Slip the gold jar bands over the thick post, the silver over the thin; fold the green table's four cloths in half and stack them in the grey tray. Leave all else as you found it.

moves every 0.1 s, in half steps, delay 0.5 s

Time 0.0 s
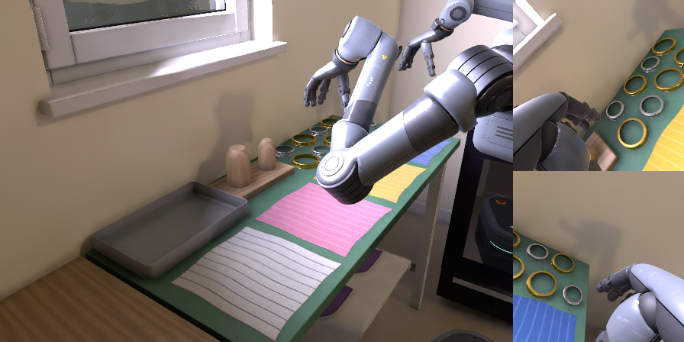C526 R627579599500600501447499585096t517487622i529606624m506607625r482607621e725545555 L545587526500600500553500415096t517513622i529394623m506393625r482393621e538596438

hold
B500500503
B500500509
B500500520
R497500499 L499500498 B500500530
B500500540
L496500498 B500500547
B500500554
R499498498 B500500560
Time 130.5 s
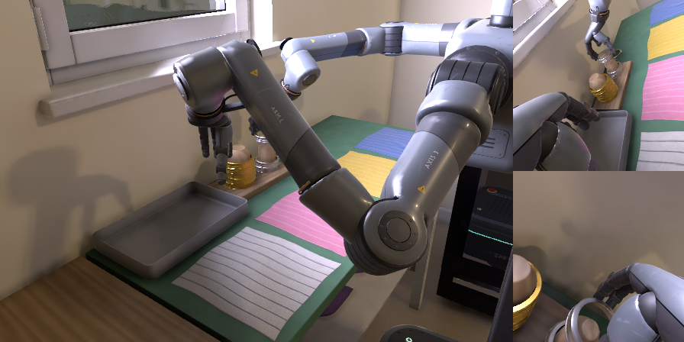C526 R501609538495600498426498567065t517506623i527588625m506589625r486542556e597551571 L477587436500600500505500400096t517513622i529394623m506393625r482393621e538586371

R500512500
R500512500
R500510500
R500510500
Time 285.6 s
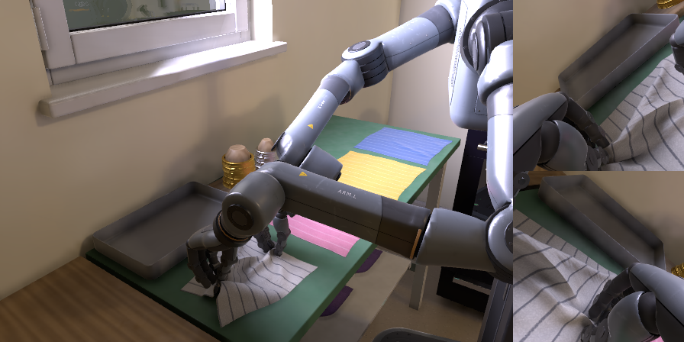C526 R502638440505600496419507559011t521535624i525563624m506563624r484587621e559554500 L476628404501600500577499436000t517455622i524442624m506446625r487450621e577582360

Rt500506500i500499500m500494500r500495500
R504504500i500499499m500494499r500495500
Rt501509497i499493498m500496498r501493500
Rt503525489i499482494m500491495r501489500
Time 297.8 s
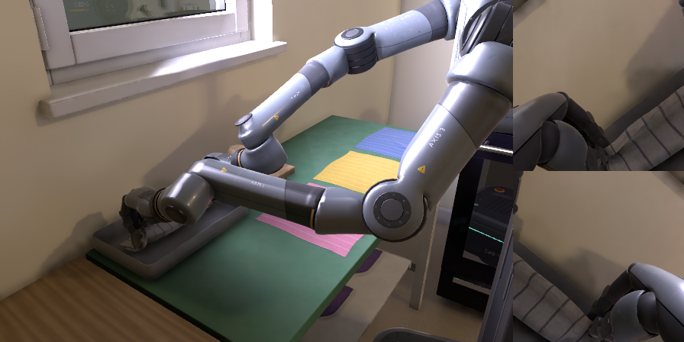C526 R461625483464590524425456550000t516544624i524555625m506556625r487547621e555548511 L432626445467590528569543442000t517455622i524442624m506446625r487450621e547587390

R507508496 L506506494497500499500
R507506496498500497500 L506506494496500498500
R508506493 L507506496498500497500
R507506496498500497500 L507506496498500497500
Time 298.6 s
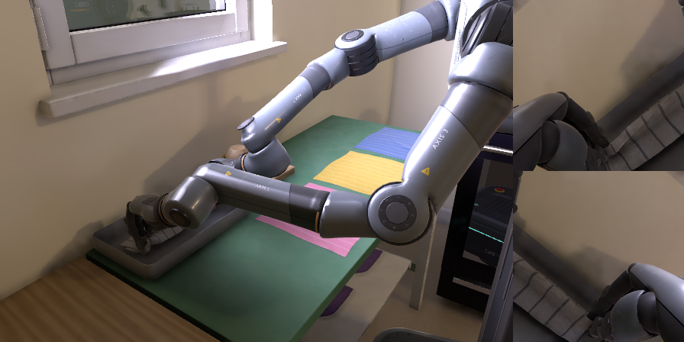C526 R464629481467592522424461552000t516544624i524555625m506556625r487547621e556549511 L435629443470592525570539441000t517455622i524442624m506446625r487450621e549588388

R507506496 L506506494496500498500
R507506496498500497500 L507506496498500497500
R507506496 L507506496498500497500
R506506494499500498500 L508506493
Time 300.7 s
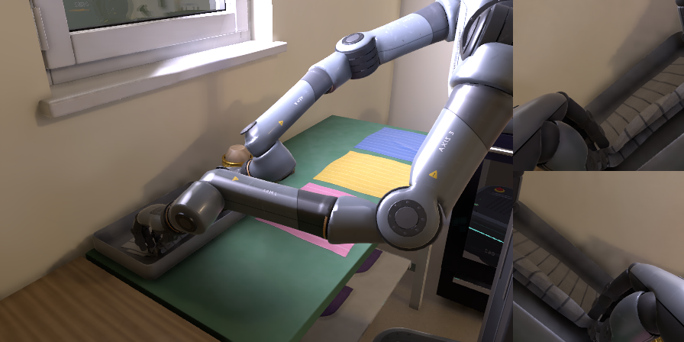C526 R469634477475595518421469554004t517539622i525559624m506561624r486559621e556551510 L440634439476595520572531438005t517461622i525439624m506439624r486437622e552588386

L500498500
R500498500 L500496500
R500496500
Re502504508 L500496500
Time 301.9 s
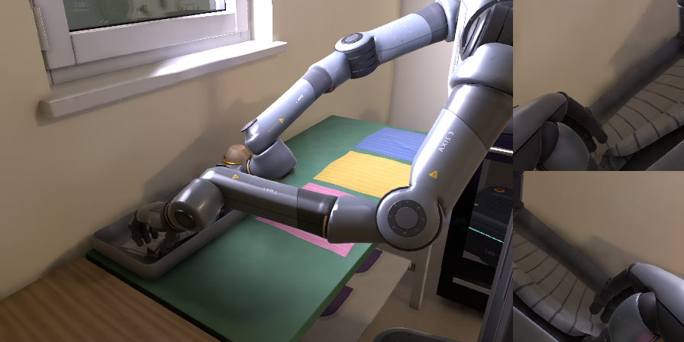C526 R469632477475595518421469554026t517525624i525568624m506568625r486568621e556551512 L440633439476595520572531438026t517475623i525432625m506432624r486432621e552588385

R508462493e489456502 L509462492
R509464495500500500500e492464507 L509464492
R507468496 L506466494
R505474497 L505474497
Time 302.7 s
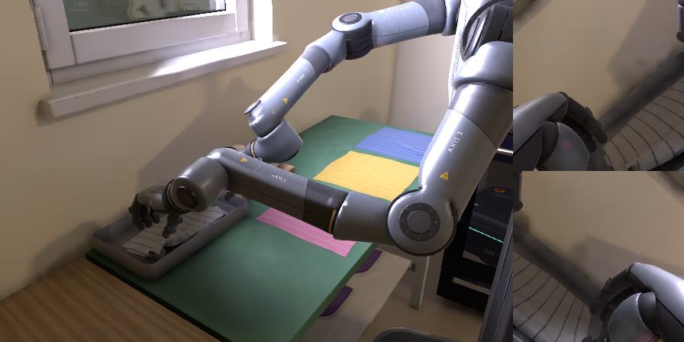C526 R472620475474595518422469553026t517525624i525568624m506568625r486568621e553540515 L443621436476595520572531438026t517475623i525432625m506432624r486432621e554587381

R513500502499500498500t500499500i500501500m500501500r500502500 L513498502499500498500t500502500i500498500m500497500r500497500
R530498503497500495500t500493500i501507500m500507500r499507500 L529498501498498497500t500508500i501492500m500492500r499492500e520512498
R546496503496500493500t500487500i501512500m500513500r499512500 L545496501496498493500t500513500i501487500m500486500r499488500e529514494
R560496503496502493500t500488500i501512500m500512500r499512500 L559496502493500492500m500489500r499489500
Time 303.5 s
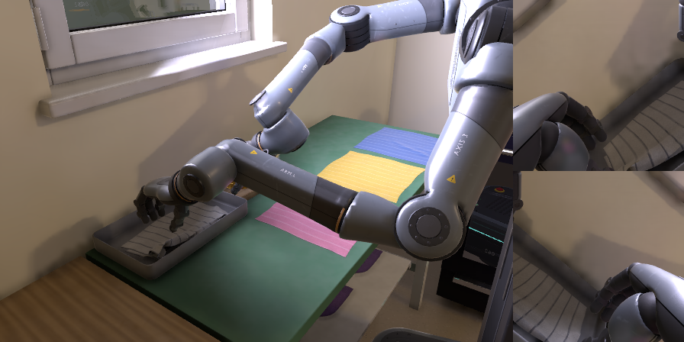C526 R477616475476596516421472554034t517522624i526572625m506572625r485572621e553536519 L448617436478596518574529439036t517479623i526427625m506427624r485426621e556588379

R581504526494502490500 L578506528492500491500
R581508533495502491500 L576510534495502491500
R578510537495502491500e520498553 L575510536495502491500
R577512540495502491500e524504551 L575510539493502492500
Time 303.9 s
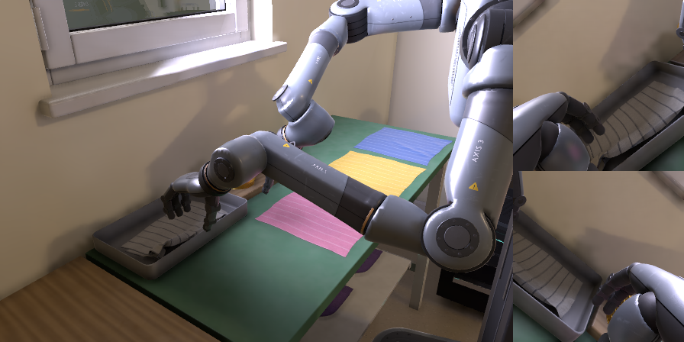C526 R494616476483598511419479555053t517512624i527582625m506582625r484582621e554532528 L464616437484598513576520438053t517488623i527419625m506418624r484418621e565590376

R577512540495502491500 L573510540493504492500
R577512540495502491500 L575512539495504491500
R578512537495502491500 L574512537495502491500
R578512537495502491500 L571512537494502494500
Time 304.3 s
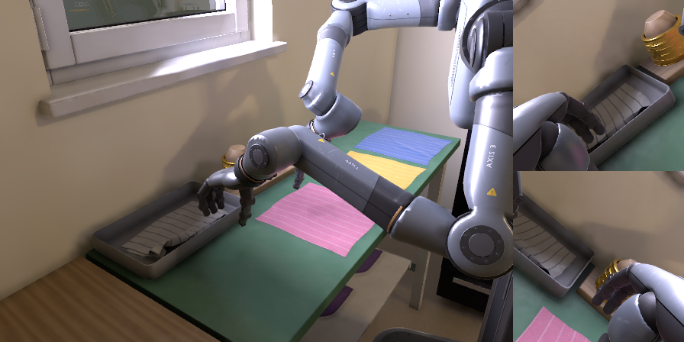C526 R512617482489599507419487557054t517512624i527582624m506582625r484582621e557530538 L482618443490599508576512436053t517488623i527419625m506418624r484418621e575592375

R573522536497502490500 L565522535494502494500
R561532531498502492500 L559532532496502493500
R548540525498502497500 L545542524
R534544517499502498500 L531544516499500498500
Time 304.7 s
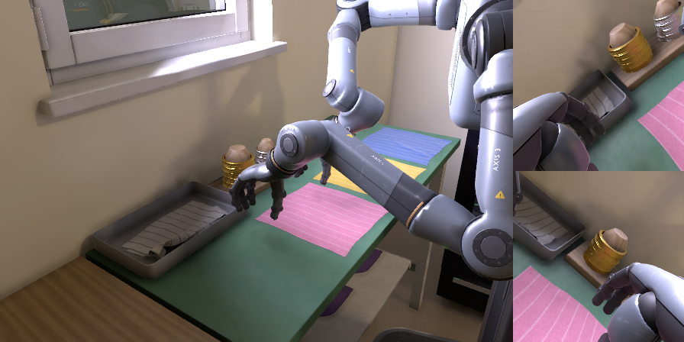C526 R530620491495600503419494558054t517512624i527582624m506582625r484582621e562529550 L499621452496600504575505435053t517488623i527419625m506418624r484418621e582594376

R522538513 L521536511
R514526508499500498500 L514526508499502498500
R509514504 L508514505
R503504501 L501504502500500500500
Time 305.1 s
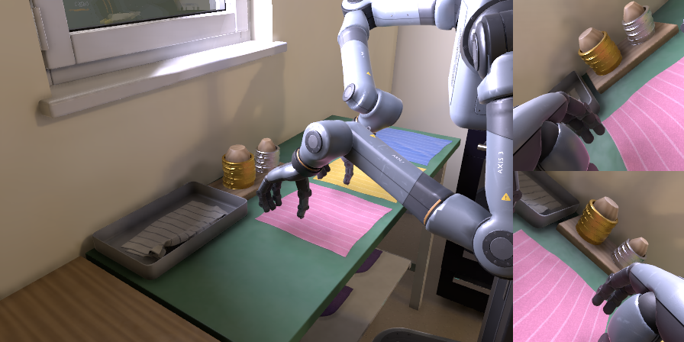C526 R545625498500600500420500560054t517512624i527582624m506582625r484582621e568530558 L513626459500600500575500434053t517488623i527419625m506418624r484418621e589596379

L500500500
hold
Li499507500m500507500
Li499508501m500509502
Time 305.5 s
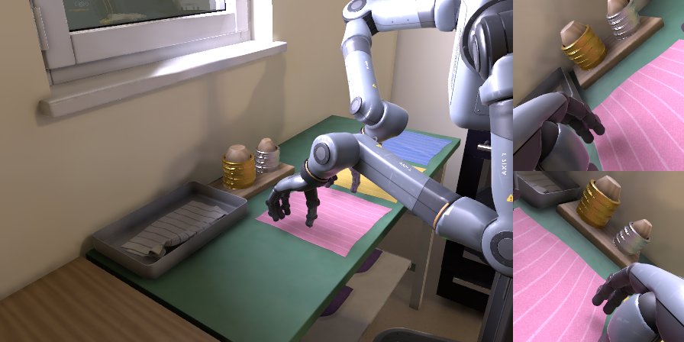C526 R550633500501600499420502560054t517512624i527582624m506582625r484582621e569535559 L517633461501600499574498433053t517488623i527419625m506418624r484418621e593596380

Li499508501m500509502
Li499508501m500510501
Li499510500m500512499
Li499511499m500511498
Li499509499
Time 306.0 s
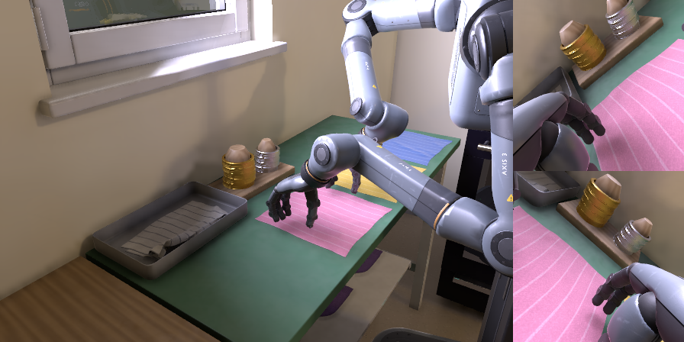C526 R550633500501600499420502560054t517512624i527582624m506582625r484582621e569535559 L517633461501600499574499433050t517488623i526422625m506421625r484418621e593596380

hold
hold
hold
hold
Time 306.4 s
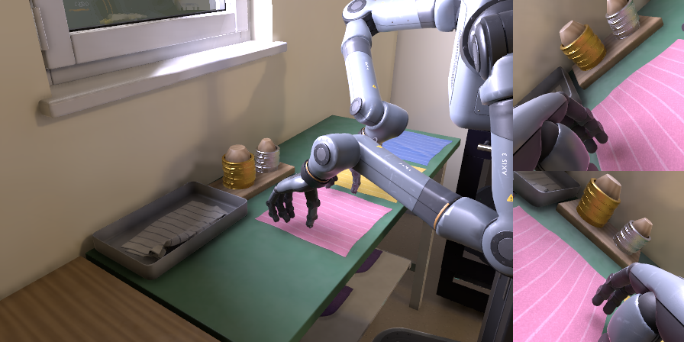C526 R550633500501600499420502560054t517512624i527582624m506582625r484582621e569535559 L517633461501600499574499433038t517488623i525433626m506435626r484418621e593596380

Ri499493500m500493500
Ri499492502m500491502
Ri499492502m500491502
Ri499491501m500490501
Ri499488499m500488499
Ri499488498m500489498
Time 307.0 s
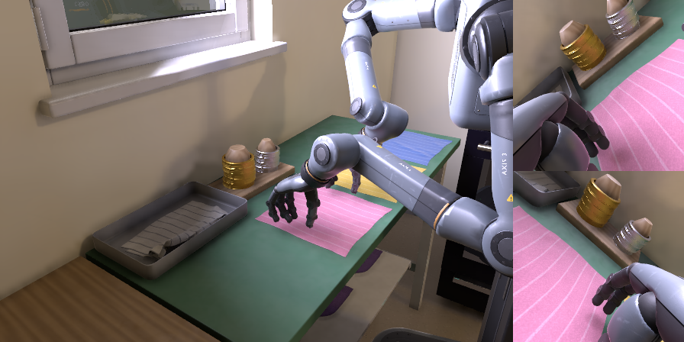C526 R550633500501600499420502560054t517512624i527582624m506582625r484582621e569535559 L517633461501600499574499433032t517488623i525440625m506439624r484418621e593596380

hold
hold
hold
R500506500 L501506502
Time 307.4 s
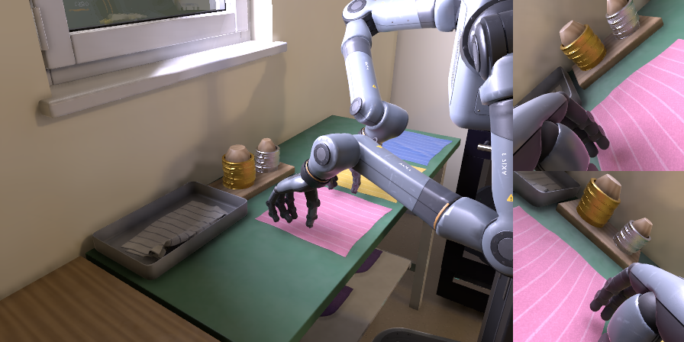C526 R550633500501600499420502560044t517512624i526573626m506572627r484582621e569535559 L517633461501600499574499433032t517488623i525440625m506439624r484418621e593596380

R503518498499500498500 L505518504
R503524498 L508524505
R502522499 L504522502
R500516500 L500518500
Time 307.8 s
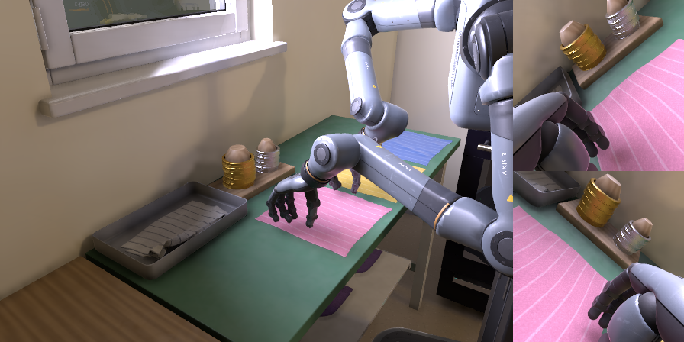C526 R550633500501600499420502560032t517512624i525561625m506561625r484582621e569535559 L517633461501600499574499433032t517488623i525440625m506439624r484418621e593596380

R500512500 L500514500
R502510499 L500510500
R502508499499500498500 L502510499i500499500
R502506499i500501501
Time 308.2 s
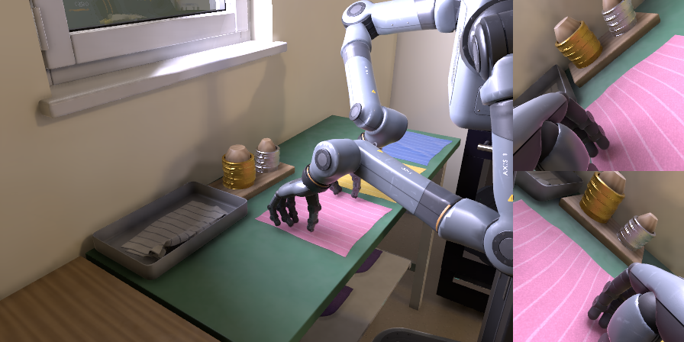C526 R550637500502600498420503560032t517512624i525561624m506561625r484582621e569537558 L518637462501600499574498433032t517488623i525440625m506439624r484418621e594596380

hold
R502504499
Ri500502501 L502508499
hold
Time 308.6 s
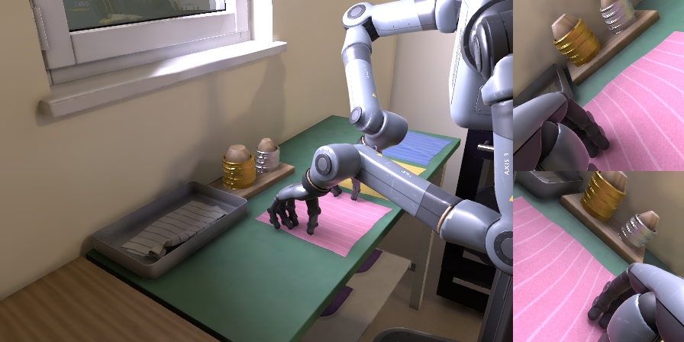C526 R550638500501600499420502560031t517512624i525560624m506560624r484582621e569538558 L518639462501600500574499433031t517488623i525441624m506440624r484418621e594596380

Ri500501500
hold
hold
Lt503483501
hold
Lt502485500
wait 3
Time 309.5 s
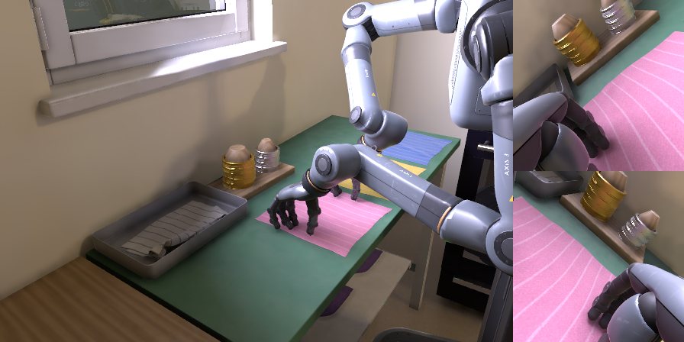C526 R550638500502600498420502560031t517512624i525560624m506560624r484582621e569538558 L518639462501600500574500433031t517488623i525441624m506440624r484418621e594596380

hold
hold
hold
Rt503517500
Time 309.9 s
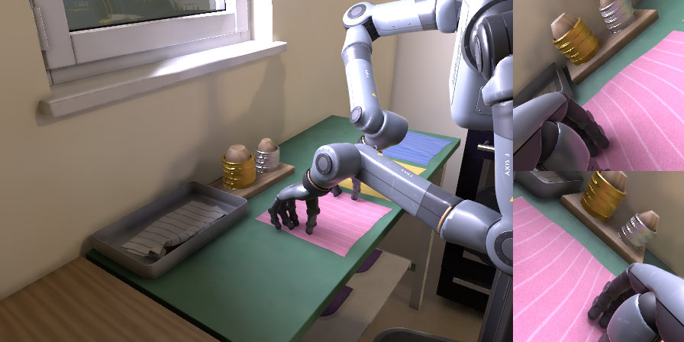C526 R550638500502600498420502560032t517512624i525560624m506561624r484582621e569538558 L518639462501600499574498433026t517482625i525440625m506439624r484418621e594596380

Rt503521500
hold
hold
Ri500499500
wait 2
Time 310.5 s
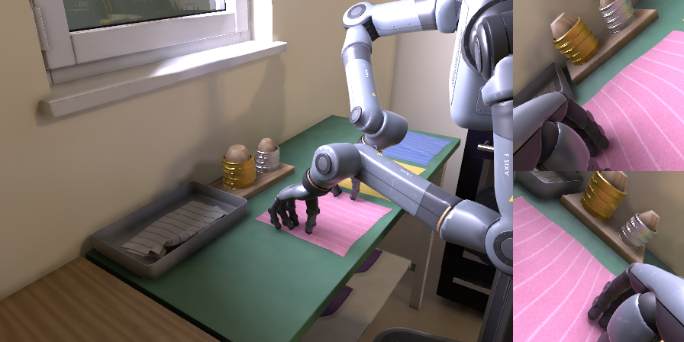C526 R550638500502600498420502560025t518519624i525560624m506560624r484582621e569538558 L518639462501600499574498433024t517481625i525440625m506440624r484418621e594596380

hold
hold
hold
Rt501508500
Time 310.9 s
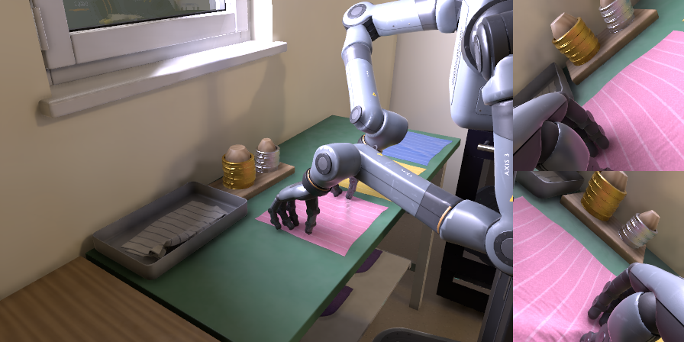C526 R550638500502600498420503560016t519529625i525561625m506561625r484582621e569538558 L518639462501600499574498433024t517481625i525440625m506440624r484418621e594596380

hold
hold
hold
hold
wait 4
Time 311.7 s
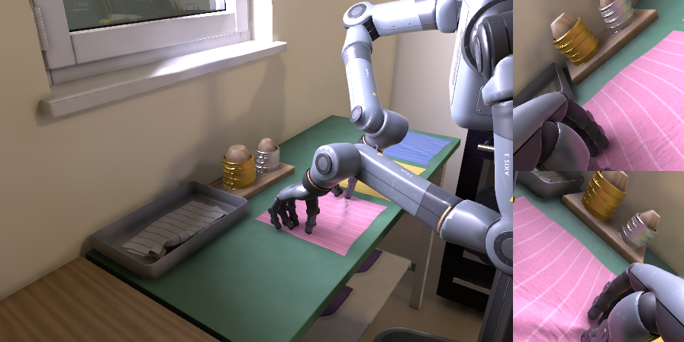C526 R551638499502600498420503560011t519533625i525561625m506561625r484582621e569538558 L518639462501600499574498433024t518480625i525440625m506440624r484418621e594596380

hold
Lt503484499
hold
Lt503485499
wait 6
L496508505500500500500
L496506505
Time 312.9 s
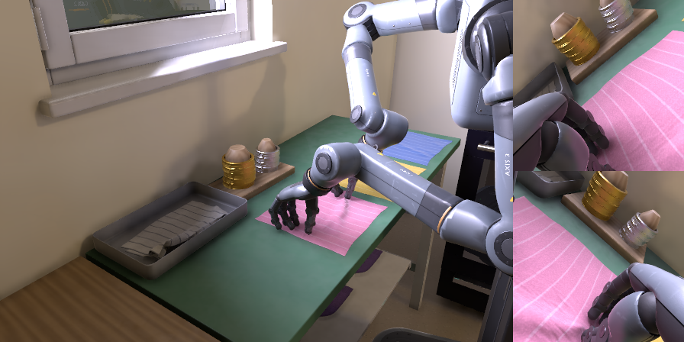C526 R551638499503600498420503560011t519533625i525561625m506561625r484582621e569538558 L519639462502600499574498433022t518478626i525440625m506440624r484418621e594596380

R496504505 L495504503499500498500
L497504502
R495504503500500500500 L497504502499500498500
L498504501498500497500
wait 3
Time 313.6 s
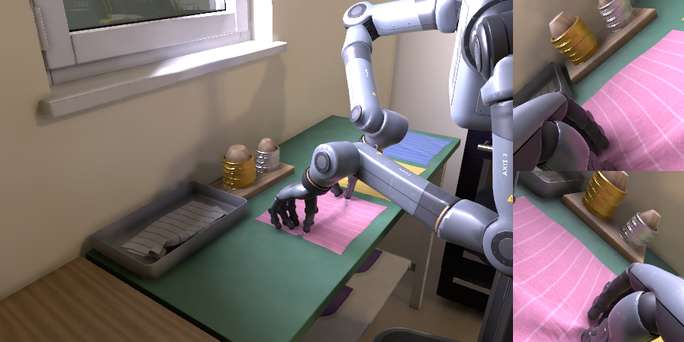C526 R551638500503600498420504560011t519533625i525560625m506561625r484582621e569538558 L518639462503600497574496433014t519470625i525440625m506440624r484418621e593597381

R496502505 L500506500
hold
Rt501504499
R498502501
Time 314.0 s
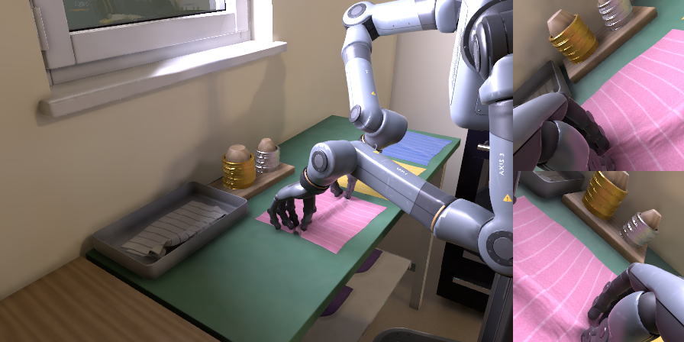C526 R551638500503600497420504560011t519532625i525560625m506561625r484582621e569538558 L518639462504600497574495433008t520466624i525441624m506440624r484418621e592597381

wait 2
Lt496495500i500503501m500504501r500505500
hold
L500506500500500500500t497495499i500504500m500504500r500505500
L502506499t499494500i499506500m500506500r500505500
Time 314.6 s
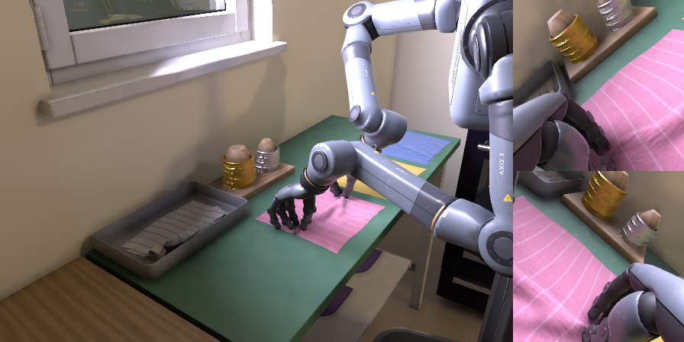C526 R550638500503600497420504560008t520536625i525560625m506560625r484582621e569538558 L518639462504600497574495433008t520465624i525441624m506441624r484418621e592597381

L502506496500500500500t500494500i499506500r500505500
Li499507499m500505500r500506500
L502508496500500500500i500502499m500507499r501506500
Lt502481493i499513495m500506497r501509500
L501506497500500500500t505465484i498521491m500510494r501513500
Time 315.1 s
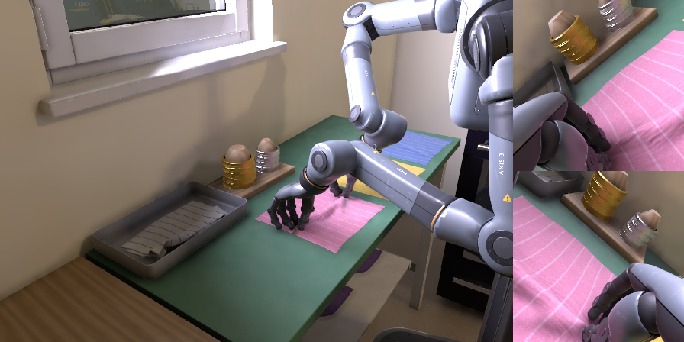C526 R550638500503600497420504560008t520536625i525560625m506560625r484582621e569538558 L518639462504600497574496433001t517461624i524444625m506443625r485422621e592597381

Lt507453474i498528486m500514491r501516499
Lr502517499
L501506497t509457476
Lt510464479i498520489m500517491
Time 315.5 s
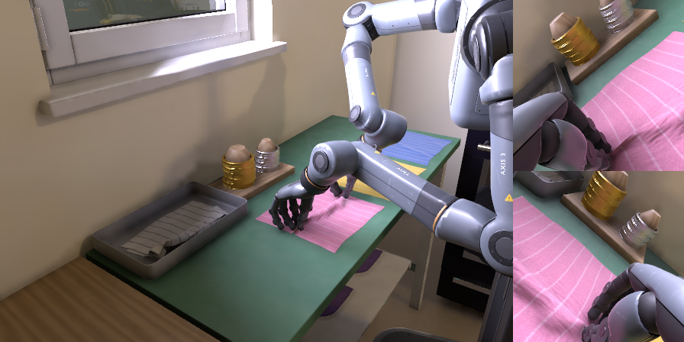C526 R550638500503600497420504560008t520536625i525560625m506560625r484582621e569538558 L518638462503600498574497433000t516460625i524447626m506447626r485429621e593597381

hold
L500506496
hold
hold
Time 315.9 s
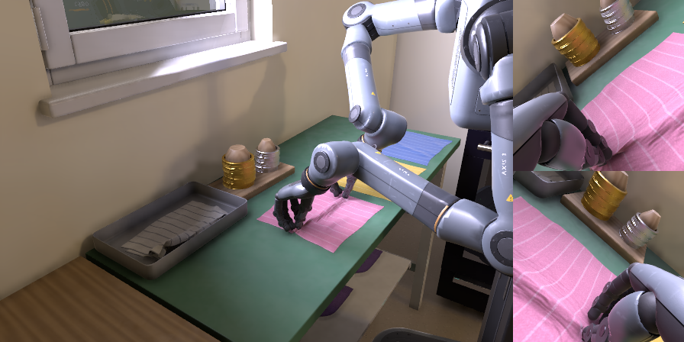C526 R550638500503600497420504560007t520536625i525560625m506560625r484582621e569538558 L518638463502600499574498433000t513451622i523455623m506445626r487446621e593597381

R500494500
R500486500
R499484498
R499484498503500501500
R499484498
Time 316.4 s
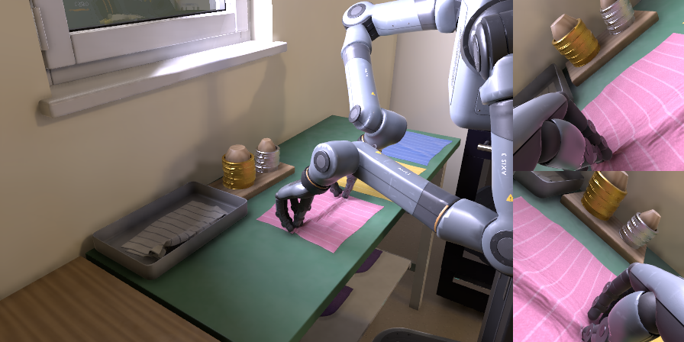C526 R550638500503600497420504560007t520536625i525560625m506560625r484582621e569538558 L518638462502600499574498433000t513450622i523454623m506444627r487452621e593597381

R499490498
hold
hold
L500500500500500500500
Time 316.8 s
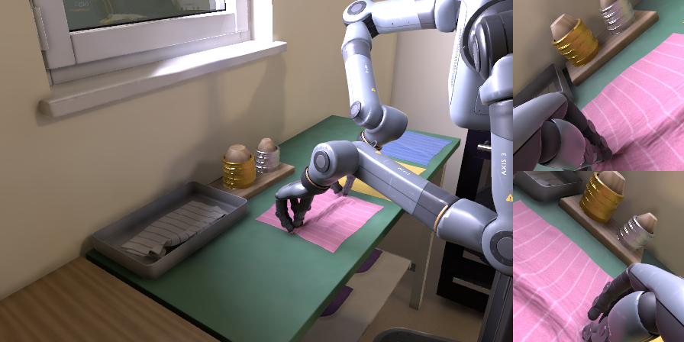C526 R550635500502600498420503560006t521538624i525560625m506560625r484582621e569536559 L518638463502600499574497433000t513450622i523455623m506444627r487452621e593597381

hold
Lt510465479
hold
hold
Rt499491500
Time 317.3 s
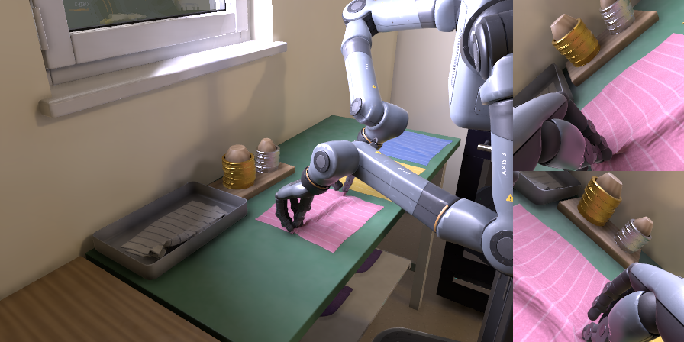C526 R550633500502600499420503560006t521538624i525560625m506560625r484582621e569535559 L518638463502600499574497433000t513450622i523455623m506444627r487452621e593597381

Rt497482500
Rt497480500
Rt497480499
Rt498487499
hold
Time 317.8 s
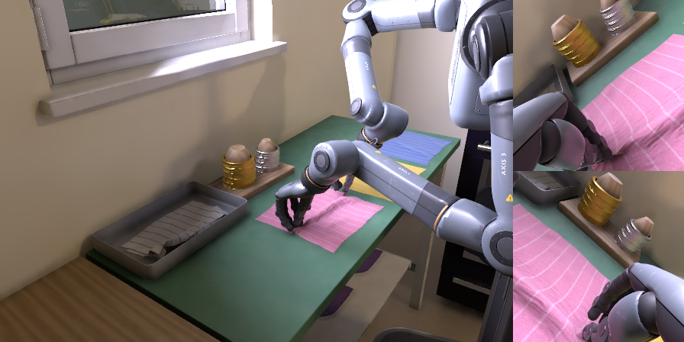C526 R550633500502600499420503560006t521538624i525560625m506560625r484582621e569535559 L518638463502600499574498433000t513450622i523455623m506444627r487452621e593597381

hold
hold
hold
L499496498
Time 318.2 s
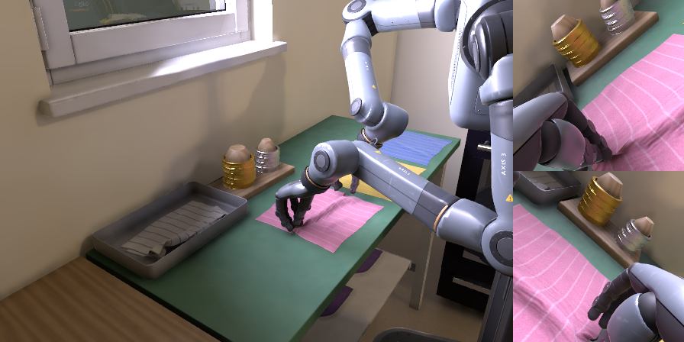C526 R550633500502600499420503560028t517515624i525560625m506560625r484582621e569535559 L518638463502600499574498433000t513450622i523455623m506444627r487452621e593597381

L499488498
L500484500
L500484500
L500484500
L500482500
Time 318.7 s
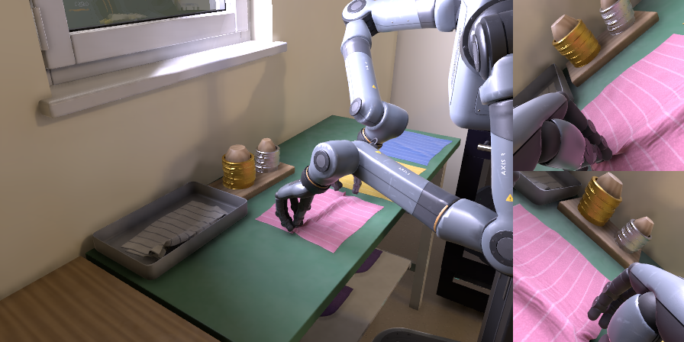C526 R550633500502600499420503560033t517510624i525560625m506560625r484582621e569535559 L518638463502600499574498433000t513450622i523455623m506444627r487452621e593597381

L500482500
L500486500
L500492500
hold
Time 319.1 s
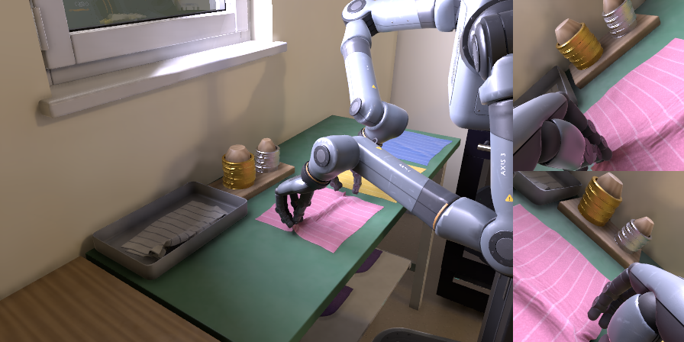C526 R550633500502600499420503560033t517510624i525560625m506560625r484582621e569535559 L518635462502600499574497433000t513450622i523455623m506444627r487452621e593597380

Lt504508502i501494502m500505498r500496500
hold
hold
hold
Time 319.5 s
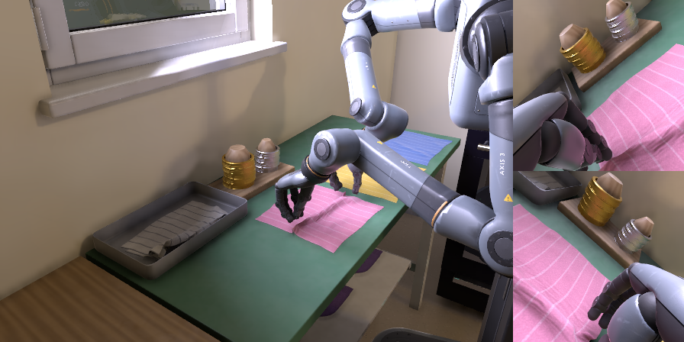C526 R550633500502600499420503560033t517510624i525560625m506560625r484582621e569535559 L518631462502600499574498433000t513450622i523455623m506444627r487452621e592597380

Lt503505501m500503498
hold
Lt502503500
Lt502502500m500504498
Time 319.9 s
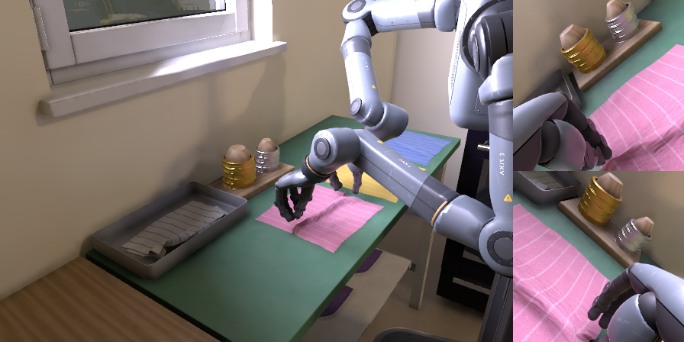C526 R550633500502600499420503560033t517510624i525560625m506560625r484582621e569535559 L518631462502600499574498433000t513453622i523454623m506445627r487449620e592597380

Lt502503500m500503498
Lt502502500
Lt501502500
R498498501 L499500503t501505501i501491503m500500499r500497501
R494492501 L496500505t499518502i502476505m500488501r499486502
R491490501 L494498506t496532501i503466504m500479501r498475501
R491492501 L494500506t501533501i503472501m500477500r498474500
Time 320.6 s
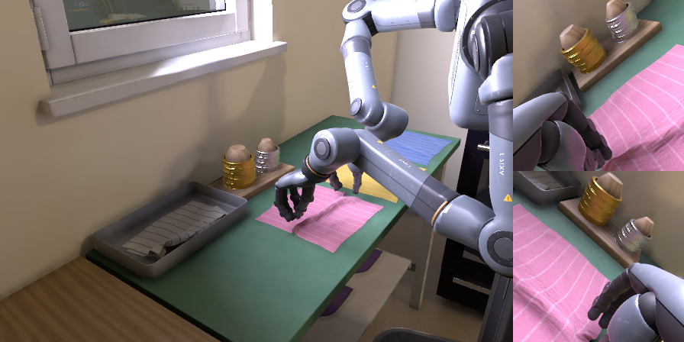C526 R550633500502600499420503560033t517510624i525560625m506560625r484582621e569535559 L518631462502600499574497433000t512454621i523454623m506445626r487449621e592597380

R492494502 Lt503521500i502482498
L498500501m500490498r499492499
Lt503502500i500496499m500495499
hold
Li500501500
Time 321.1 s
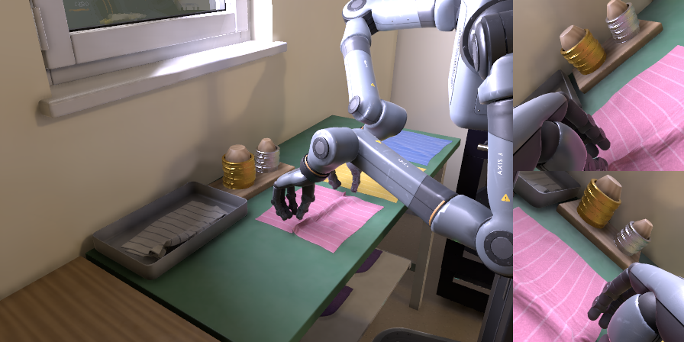C526 R549632500502600499420503560033t517510624i525560625m506560625r484582621e569534559 L517631463502600499574498433018t511469623i525434628m506435627r486436622e591597381

Lt501499501
hold
Li500501500
Lt501499500i500501499m500501499
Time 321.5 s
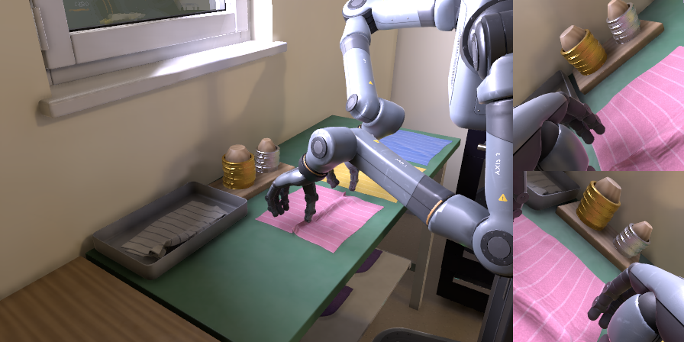C526 R548631500502600499420503560033t517510624i525560625m506560625r484582621e569533559 L516631464502600499574498433056t514490623i527417626m506418625r484419621e591597382

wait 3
Li499507500m500507500
Li499508501m500508502
Li499508501m500508502
Li499509501m500509501
Li499510500m500511500
Li499511499m500512499
Li499508499
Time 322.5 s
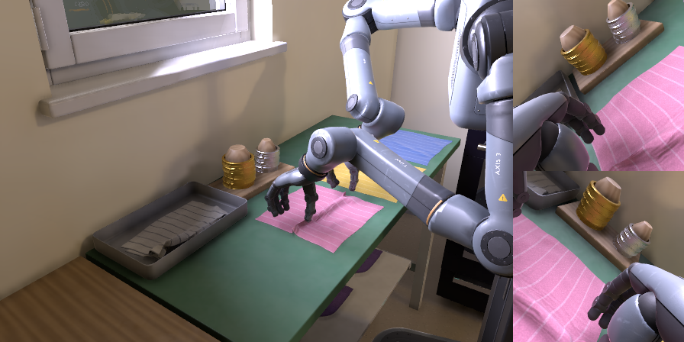C526 R548631500502600499420503560033t517510624i525560625m506560625r484582621e569533559 L516631464502600499574498433052t516488623i527420625m506419624r484418621e591597382

Lm500504499
hold
hold
L500502500
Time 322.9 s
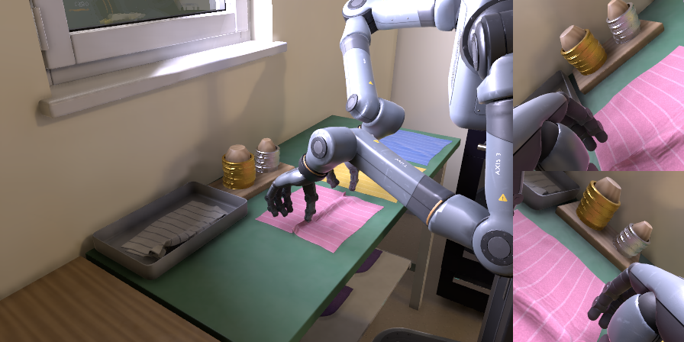C526 R548631500502600499420503560033t517510624i525560625m506560625r484582621e569533559 L516631464502600499574498433040t516488623i525432626m506432626r484418621e591597382

R500510500 L500514500
R500520500 L502528499
R502526499 L500532500
R502528499 L500530500
R500522500 L500524500
